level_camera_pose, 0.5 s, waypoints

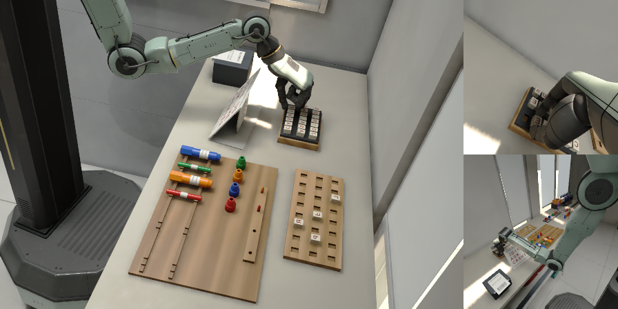R 259 754 1070, 6 100 -1, 96 -6 -26, 7, tips 20 38 148, 22 74 150, 8 54 76, -13 52 68. Base. Camera 805, 8 67 74, 99 -11 0
R565688517506600499596494474007t500500500i500500500m500500500r500500500 B500500500

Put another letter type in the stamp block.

R564682512505600499597495475011t500498500i500503500m500499503r500499502
